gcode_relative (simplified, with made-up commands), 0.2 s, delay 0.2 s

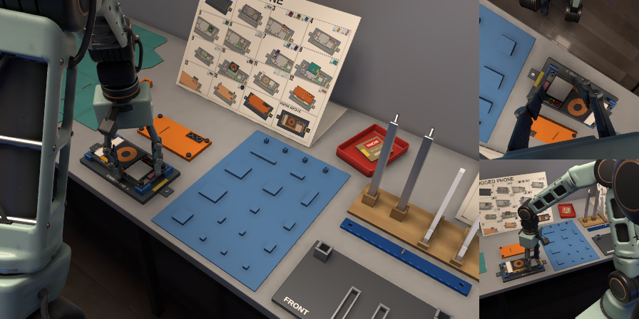R 438 123 52, 1 0 -100, -49 87 0, 66. Base. Camera -87 -291 671, 68 25 -68, 36 -93 1

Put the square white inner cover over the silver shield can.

G91 G1 X-0.1 Y0.4 Z5.3
